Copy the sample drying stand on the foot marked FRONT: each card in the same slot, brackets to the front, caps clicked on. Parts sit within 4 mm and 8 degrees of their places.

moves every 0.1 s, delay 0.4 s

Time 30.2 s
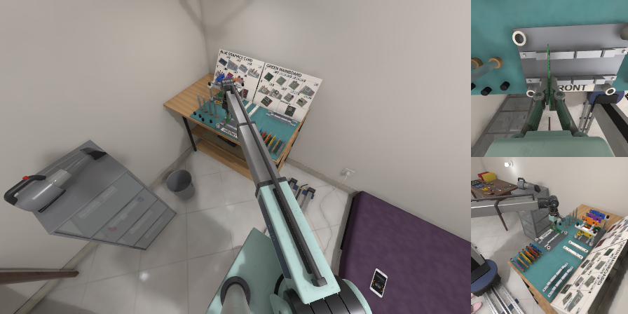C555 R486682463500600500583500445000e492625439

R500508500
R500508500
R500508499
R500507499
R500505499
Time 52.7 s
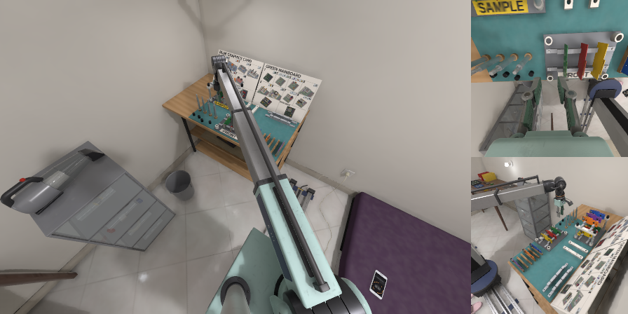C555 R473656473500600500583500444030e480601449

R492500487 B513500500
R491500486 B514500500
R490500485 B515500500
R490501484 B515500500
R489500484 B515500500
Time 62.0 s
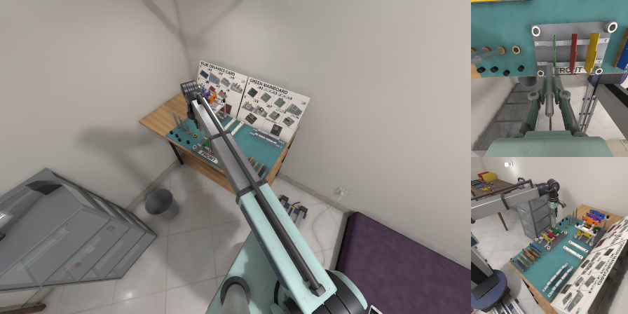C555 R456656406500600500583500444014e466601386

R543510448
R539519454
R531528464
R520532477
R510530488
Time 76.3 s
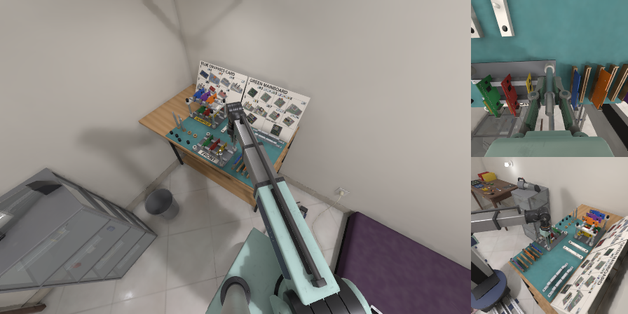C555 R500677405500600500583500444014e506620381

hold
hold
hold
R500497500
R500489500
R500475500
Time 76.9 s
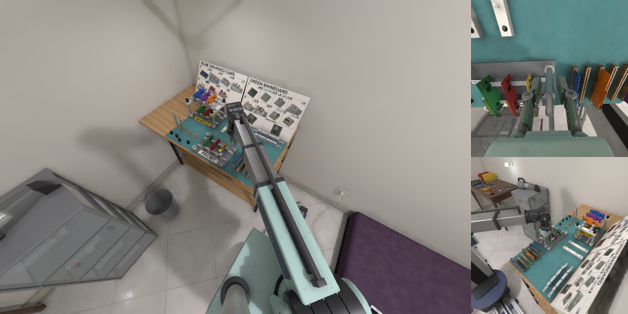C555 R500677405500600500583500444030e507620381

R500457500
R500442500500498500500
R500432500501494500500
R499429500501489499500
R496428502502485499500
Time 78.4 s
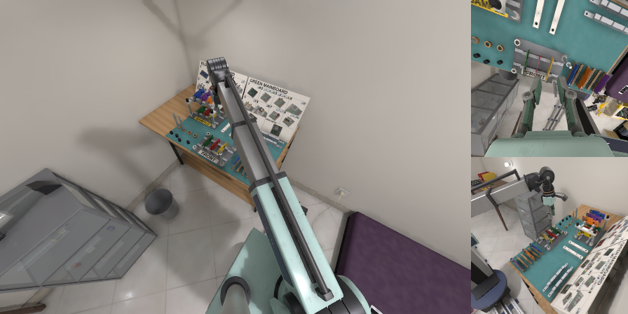C555 R479632416501600505598500482030e487580390

R435517532503481501500
R435517532503481501500
R435516532503481501500
R435516532503481501500
R435517532502481501500
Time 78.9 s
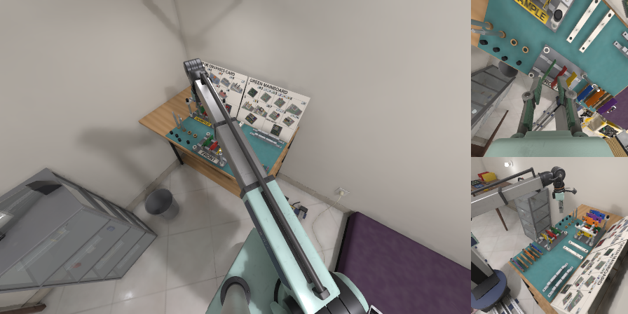C555 R450639430499600510599500511030e464586402

R436519532502481501500
R439522530502481501500
R446526527503483501500
R456528521502485501500
R472527513502490501500
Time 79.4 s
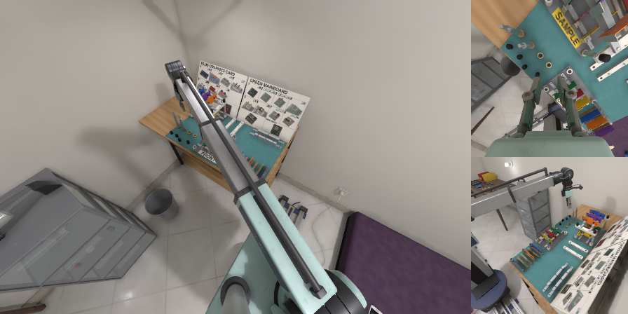C555 R424646444496599512593500537030e441592414

R486523507501494501500
R495515502
hold
hold
hold
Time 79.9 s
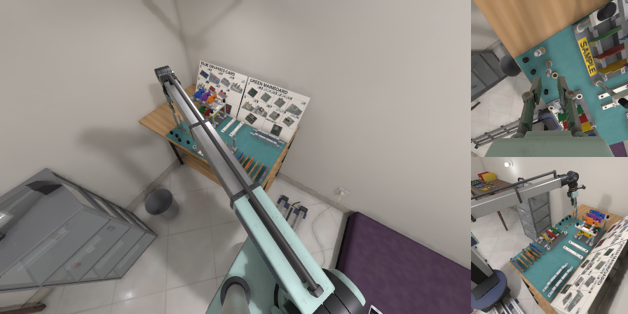C555 R410657451493599513586499552030e428602422

R500507500
R500514500
R501523500
R501527500
R501530500
R500530500
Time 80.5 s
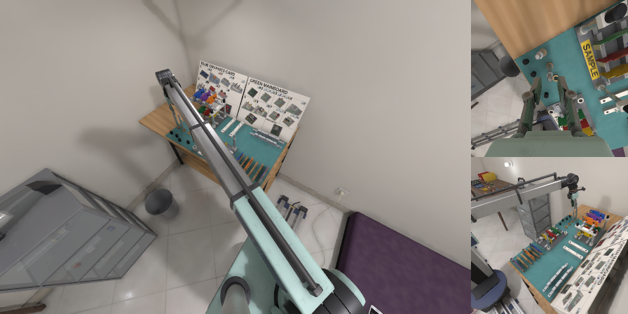C555 R410658450492599514585500552030e428605422

R500531500
R500530500
R500526500
R500520500
R500513500
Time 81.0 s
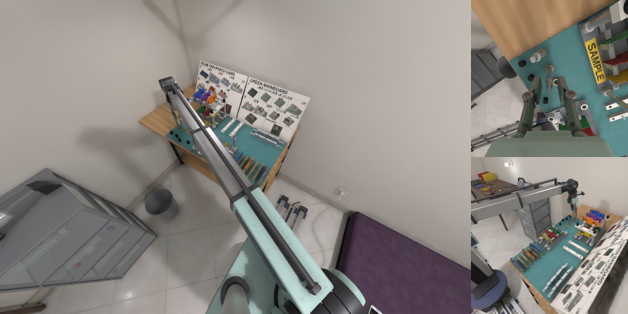C555 R410671451492599514585500552030e428615422

hold
hold
hold
R500500500500499500470
hold
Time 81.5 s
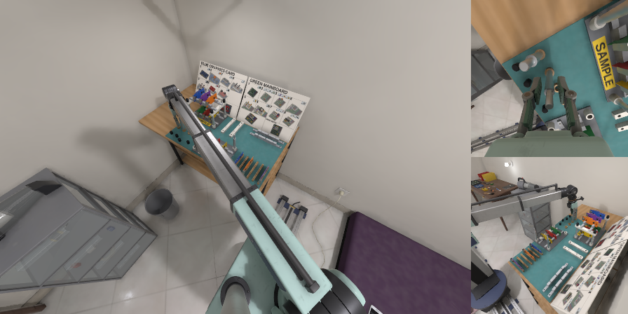C555 R410678451492599514585500552030e428622422

hold
hold
hold
hold
R500499500
R500493500
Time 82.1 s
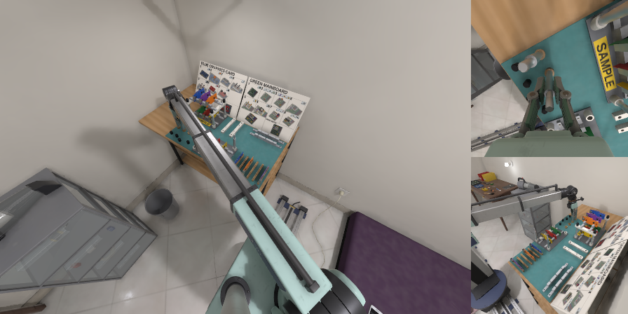C555 R410679451492599514585500553015e428622422

R501485500500501500500
R502478500500503500500
R505474498500507500500
R512475496500513500500
R521476493500519500500
R529480491500523500500
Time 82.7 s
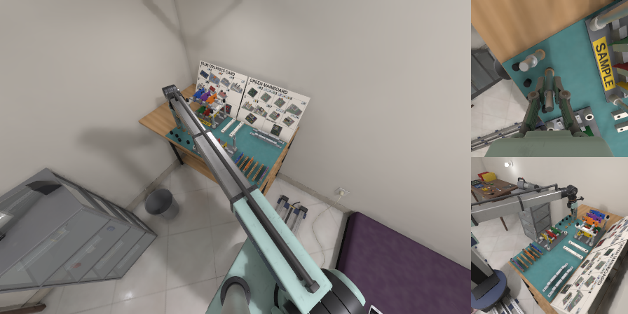C555 R410676451492599514585500553014e428619422

R534484489500524500500
R536489488500525500500
R537490488500525500500
R537492488500525500500
R537493488500525500500
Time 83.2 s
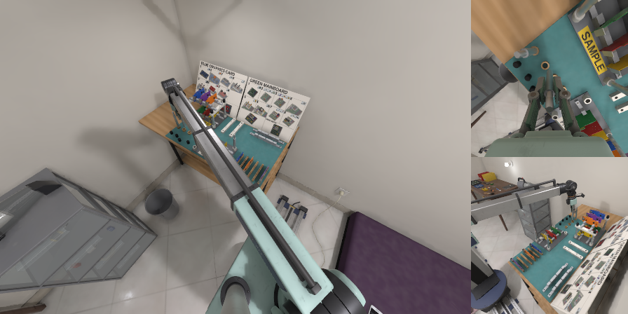C555 R417667448495599515594500533014e434611418

R537494488500525500500
R538494488500525500500
R538495488500525500500
R538497487500525500500
R538500487500525500500
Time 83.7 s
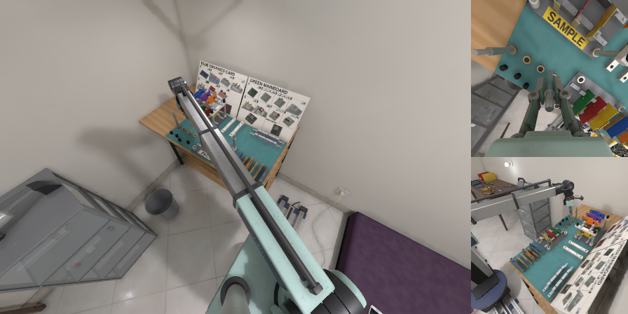C555 R432663443500599516600500498014e445608412

R537503488500524500500
R532508490500523500500
R525514492499520500500
R515519495499514499500
R508520497500508499500
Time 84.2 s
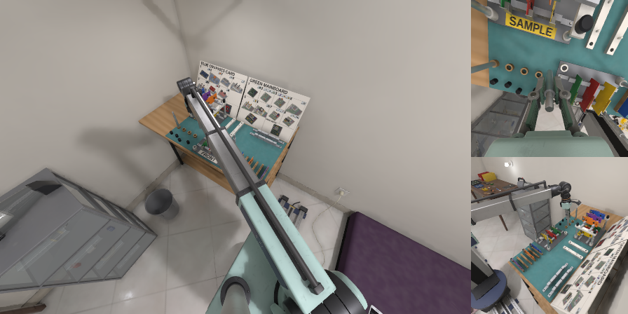C555 R449662438506599515592500461014e457607407

R503515499
hold
hold
hold
hold
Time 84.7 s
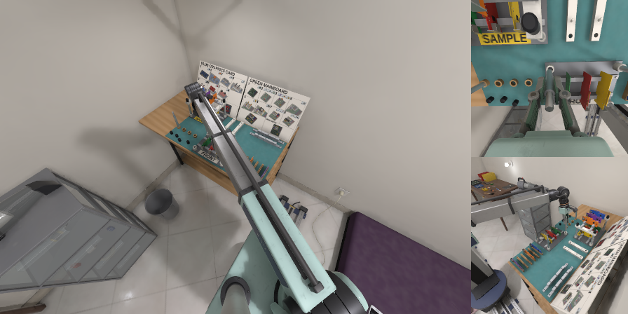C555 R455668435509599513583500444014e461613406

hold
R500502500
R499504500
R499506500
R499507500
R500507500
R500507500
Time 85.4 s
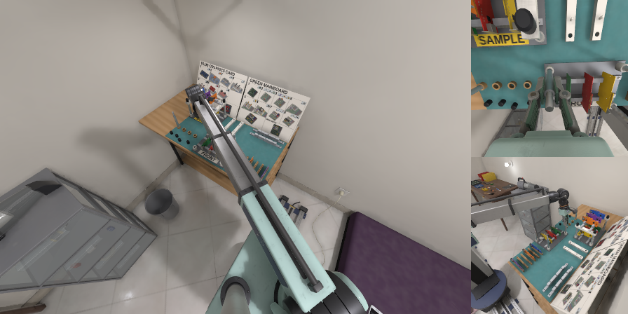C555 R455670435509599513583500444014e461614405

R500507500
R500507500500500501500
R500507500
R500508500
R500508500
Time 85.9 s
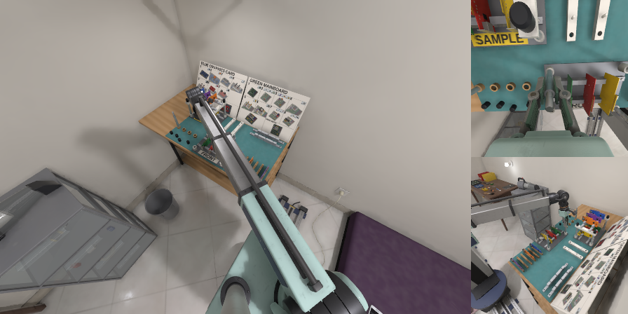C555 R455673435509599513583500444014e461617405

R500508500
R500508500
R500506500
hold
hold
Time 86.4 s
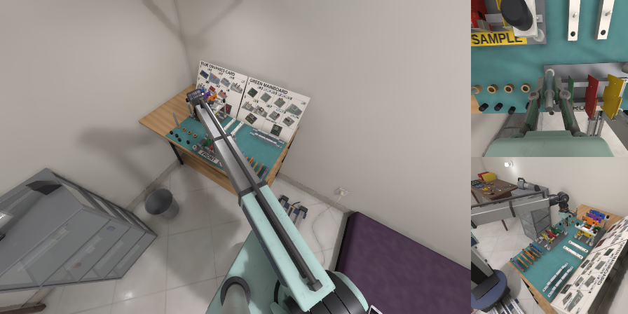C555 R455676435509599513583500444014e461619405

R500502500500500500515
hold
hold
hold
hold
R500499500
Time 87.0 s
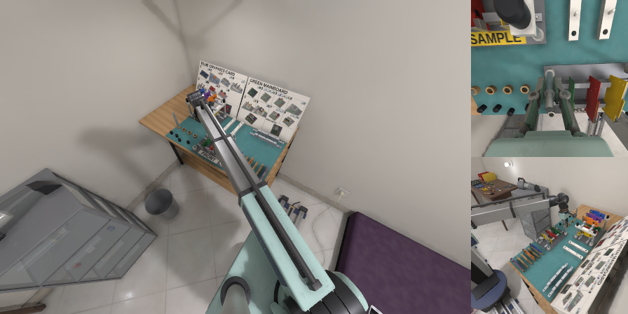C555 R455677435509599513583500444022e461621405

R500497500
R500490500
R500478500
R500462500
R500448500
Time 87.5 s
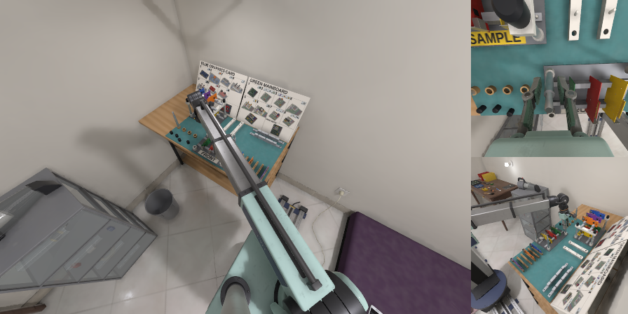C555 R455677435509599513583500444030e461621405

R500441500501499501500
R498443500504498502500
R494454502508494504500
R487466505510490505500
R477478510509484504500
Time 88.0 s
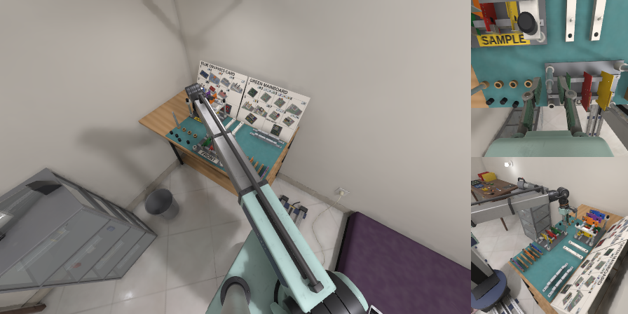C555 R455662435509599514583501444030e461608405

R467485514506480502500
R460490516504477500500
R457495517502476498500
R457498517502476498500
R457500517502476498500
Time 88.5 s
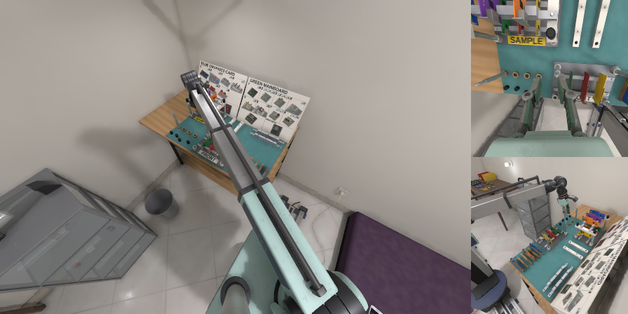C555 R449648438501597525590510458030e460596402

R456502517502476498500
R456502517502476498500
R456502517502476498500
R456502517503476498500
R456503517503476498500
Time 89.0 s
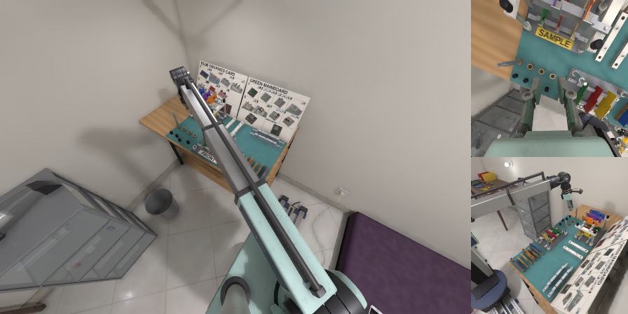C555 R432647445494596527599508490030e447595408

R456505517503476498500
R456507518503476497500
R457510517503476497500
R461514514502478497500
R469518511501481498500
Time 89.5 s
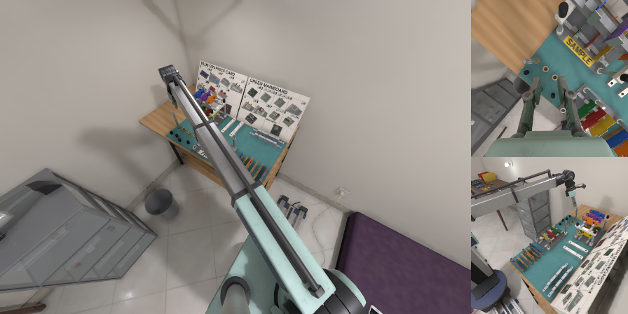C555 R414648452488596527597505524030e434596416

R481520508500486498500
R491518504
R497512502500496499500
R499507500
hold
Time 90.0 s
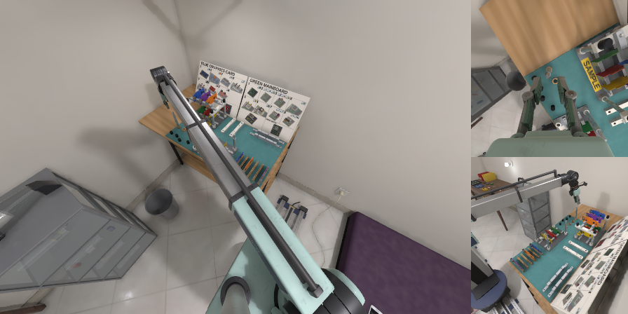C555 R400654458484596525586500551030e422601423

R500501500
hold
hold
R500504500
R500511500
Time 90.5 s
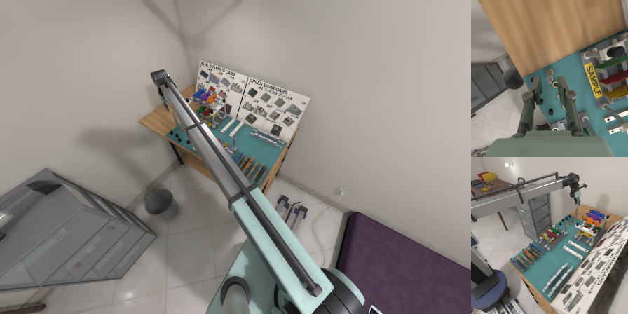C555 R399657458484596525584500554030e421604423

R500519500
R500525500
R500528500
R500530500
R501531500
R501531500
R501527501
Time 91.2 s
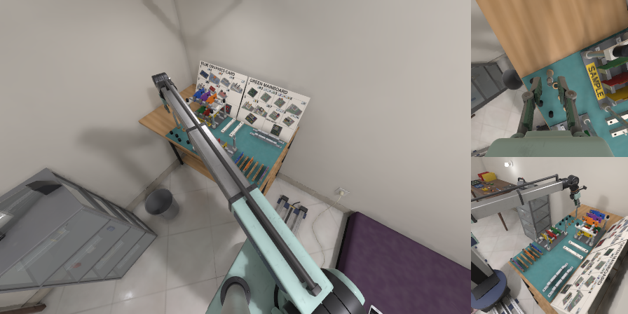C555 R399664458484596525584500554030e421611423

R500523500
R500516500
R500509500
hold
hold
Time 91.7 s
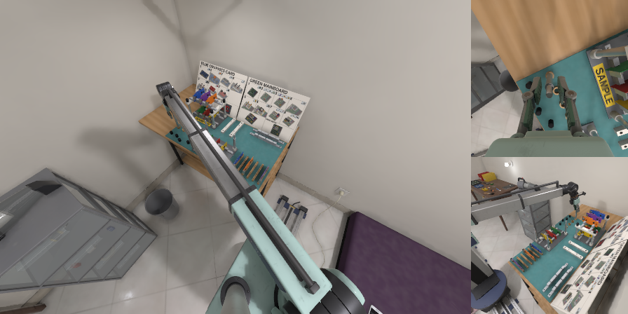C555 R399675458484596525584500554030e422621423

R500500500500500500470
hold
hold
hold
hold
